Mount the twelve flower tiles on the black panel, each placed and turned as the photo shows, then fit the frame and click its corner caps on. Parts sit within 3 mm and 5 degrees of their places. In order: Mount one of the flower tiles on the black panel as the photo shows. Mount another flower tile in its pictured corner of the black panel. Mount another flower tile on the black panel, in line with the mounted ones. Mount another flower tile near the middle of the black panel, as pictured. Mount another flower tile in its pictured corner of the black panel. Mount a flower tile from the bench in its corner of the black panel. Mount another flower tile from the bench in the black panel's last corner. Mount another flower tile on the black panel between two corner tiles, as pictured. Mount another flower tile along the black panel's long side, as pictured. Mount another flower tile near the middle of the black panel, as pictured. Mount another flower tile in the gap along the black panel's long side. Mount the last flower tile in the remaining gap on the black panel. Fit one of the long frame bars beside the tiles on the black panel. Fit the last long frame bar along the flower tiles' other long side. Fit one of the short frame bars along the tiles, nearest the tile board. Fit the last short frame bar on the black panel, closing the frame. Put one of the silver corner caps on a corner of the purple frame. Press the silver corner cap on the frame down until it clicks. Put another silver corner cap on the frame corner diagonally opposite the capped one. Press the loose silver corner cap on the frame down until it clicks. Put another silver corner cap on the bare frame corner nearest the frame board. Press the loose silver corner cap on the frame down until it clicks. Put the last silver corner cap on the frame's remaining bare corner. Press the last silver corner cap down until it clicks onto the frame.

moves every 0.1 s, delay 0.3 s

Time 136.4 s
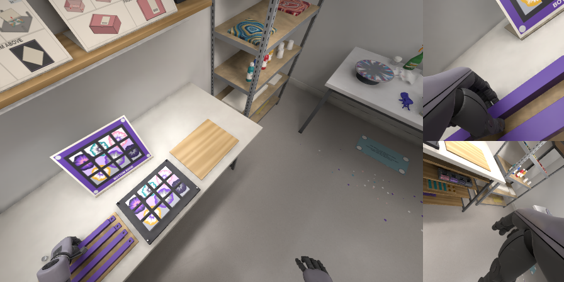C557 R580691232516599497502503600096t515488623i526605624m505606625r484606622l460602603e557626132 L351730256500600500575500434021t515472624i522437626m505436625r489460566l473462559e382624185

Li498518493r500500497l500500498
Ll500500498
Lr500500497l500500498
Lr500499497l500500498
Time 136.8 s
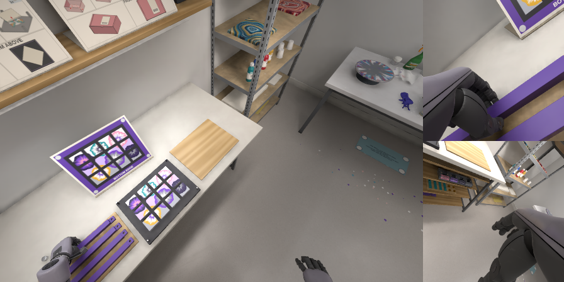C557 R580691232516599497502503600096t515488623i526605624m505606625r484606622l460602603e557626132 L351730256500600500575500434018t514470624i522437626m505437625r489460562l473462556e382624185

L501500500
Lr500499498l500499498
hold
Lr500499498l500499498
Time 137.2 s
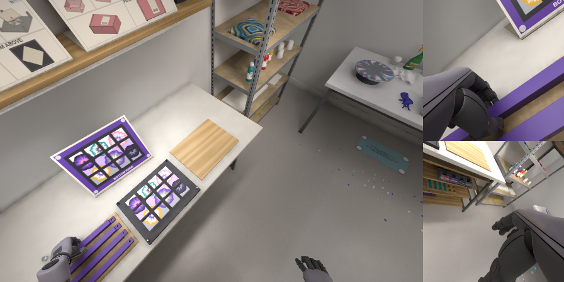C557 R580691232516599497502503600096t515488623i526605624m505606625r484606622l460602603e557626132 L351730256500600500575500434018t514470624i522437625m505437625r488459558l473462554e382624185

hold
L500496500
L500489500t505469487r500499499l500499499
L499479500
L499471500
L502471504
